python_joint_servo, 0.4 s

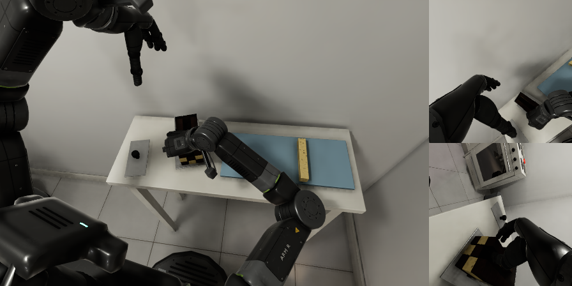R joints 80 26 -60 105 87 -69 -55, 474 40 87, 47 24 -85, -45 89 0, 31, tips 15 24 124, 24 69 125, 6 70 126, -10 40 62, -22 40 56. L joints 144 12 -78 65 92 -107 54, 474 36 441, 0 0 -100, -100 0 0, 96, tips 15 12 123, 21 -106 124, 4 -106 125, -13 -107 122, -28 -104 102. Torso joints 205. Base. Camera 115 -240 742, 52 22 -83, 28 -96 -8
right.servo_j([1.394, 0.451, -1.040, 1.839, 1.512, -1.197, -0.955])
right.gripper.move(0.031)
right.move_thumb(0.015, 0.024, 0.124)
right.move_index(0.024, 0.069, 0.125)
right.move_middle(0.006, 0.070, 0.126)
right.move_ring(-0.010, 0.040, 0.062)
right.move_little(-0.022, 0.040, 0.056)
left.servo_j([2.509, 0.212, -1.360, 1.127, 1.611, -1.859, 0.937])
left.gripper.move(0.096)
left.move_thumb(0.015, 0.012, 0.123)
left.move_index(0.021, -0.106, 0.124)
left.move_middle(0.004, -0.106, 0.125)
left.move_ring(-0.013, -0.107, 0.122)
left.move_little(-0.028, -0.104, 0.102)
torso.move(0.205)
base.move(0.000, 0.000, 0.000)

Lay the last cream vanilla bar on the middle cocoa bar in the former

right.servo_j([1.427, 0.601, -0.967, 1.936, 1.612, -1.244, -0.929])
right.move_thumb(0.016, 0.024, 0.124)
right.move_ring(-0.010, 0.040, 0.066)
right.move_little(-0.021, 0.039, 0.059)
left.servo_j([2.508, 0.212, -1.361, 1.129, 1.611, -1.858, 0.938])
